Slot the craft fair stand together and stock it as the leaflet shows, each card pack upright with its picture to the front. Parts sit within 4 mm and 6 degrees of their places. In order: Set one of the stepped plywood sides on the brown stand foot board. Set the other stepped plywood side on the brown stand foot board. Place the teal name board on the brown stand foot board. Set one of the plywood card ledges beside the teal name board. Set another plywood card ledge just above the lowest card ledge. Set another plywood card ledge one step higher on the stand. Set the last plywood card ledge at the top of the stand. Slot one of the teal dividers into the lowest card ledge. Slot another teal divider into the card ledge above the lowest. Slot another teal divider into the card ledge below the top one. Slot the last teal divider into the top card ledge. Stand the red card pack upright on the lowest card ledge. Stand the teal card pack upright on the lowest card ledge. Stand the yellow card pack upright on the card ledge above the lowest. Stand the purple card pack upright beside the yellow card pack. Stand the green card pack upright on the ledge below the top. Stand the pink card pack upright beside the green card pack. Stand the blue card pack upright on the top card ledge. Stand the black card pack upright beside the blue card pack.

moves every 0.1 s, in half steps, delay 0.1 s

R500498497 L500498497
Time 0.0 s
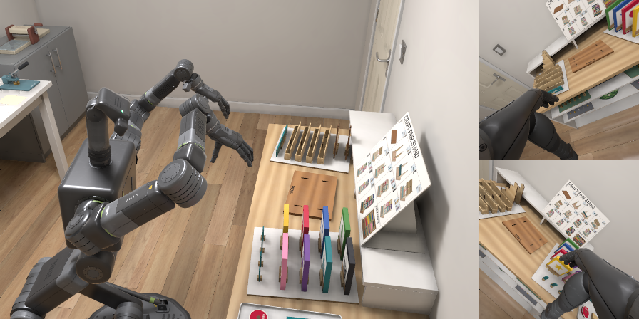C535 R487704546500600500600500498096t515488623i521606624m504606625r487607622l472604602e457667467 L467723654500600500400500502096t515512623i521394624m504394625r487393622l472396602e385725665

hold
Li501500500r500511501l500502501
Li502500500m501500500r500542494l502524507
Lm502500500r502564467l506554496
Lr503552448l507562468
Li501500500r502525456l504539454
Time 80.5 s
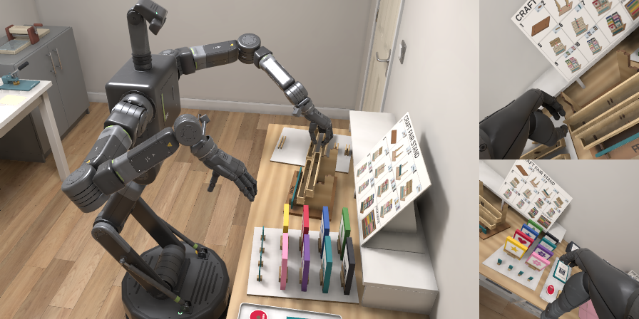C535 R487690489500600500598500482096t515488623i521606624m504606625r487607622l472604602e394675475 L574736621501600501403501526016t515468624i524438626m506438626r490459566l479461560e505664689

L522522628499502502500e472518574
Re496494499 L521524625499502502500e470518567
L521522623497504500500e472516559
L519530616
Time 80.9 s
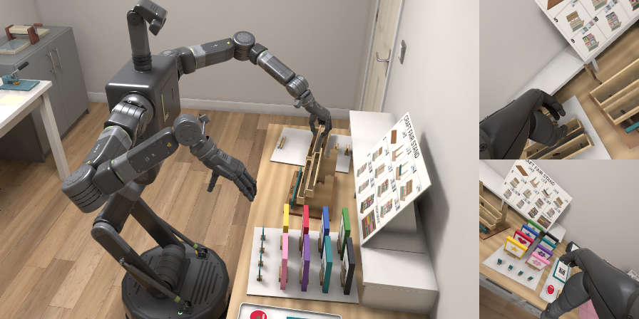C535 R487690489500600500598500482096t515488623i521606624m504606625r487607622l472604602e394675475 L578740645501600500404501528016t515468624i524438626m506438626r490459566l479461560e499667704

L519524606
L516540592500502500500
L514552578
L507560548
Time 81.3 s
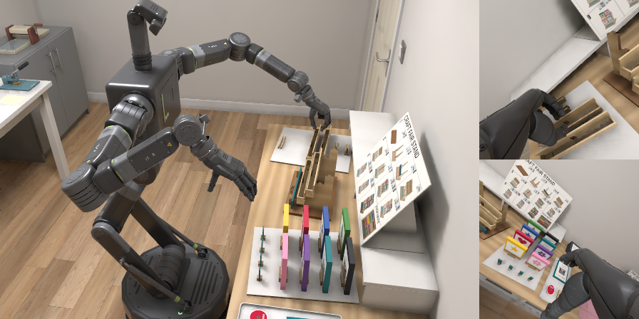C535 R487690489500600500598500482096t515488623i521606624m504606625r487607622l472604602e394675475 L582747667500600499405501530016t515468624i524438626m506438626r490459566l479461560e495672712

L503554520500500500500
L499536502
hold
hold
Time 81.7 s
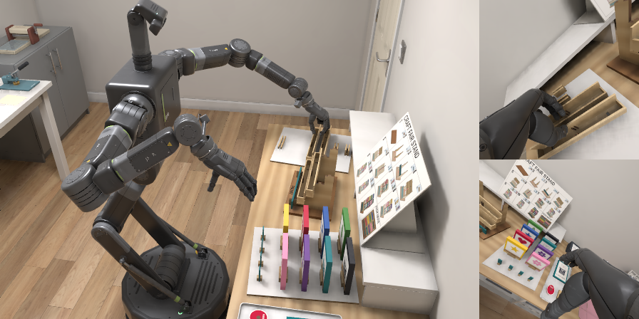C535 R487691489500600500598500482096t515488623i521606624m504606625r487607622l472604602e394675475 L583758673500600499405500530016t515468624i523438626m506438626r490459566l479461560e495678711

hold
L497510500e504498495
L497522500
L499528502
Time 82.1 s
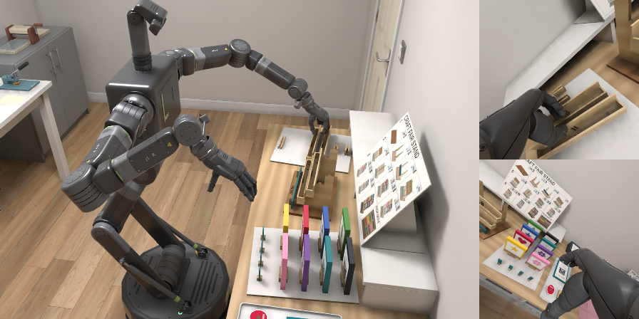C535 R487691489500600500598500482096t515488623i521606624m504606625r487607622l472604602e394675475 L583758673500600500405500530016t515468624i524438626m506438626r490459566l479461560e495678711

L500526500
L500526500
L499524502
L498514503
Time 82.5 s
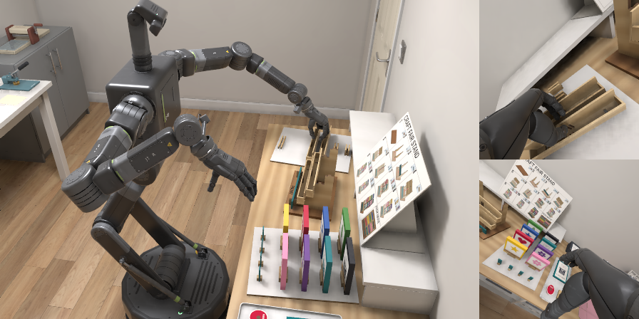C535 R487691489500600500598500482096t515488623i521606624m504606625r487607622l472604602e394675475 L583764672500600499405500530016t515468624i524438626m506438626r490459566l479461560e496681709

hold
hold
Lt500498500i500504500m500503500
Lt500496500i500506500m500506500
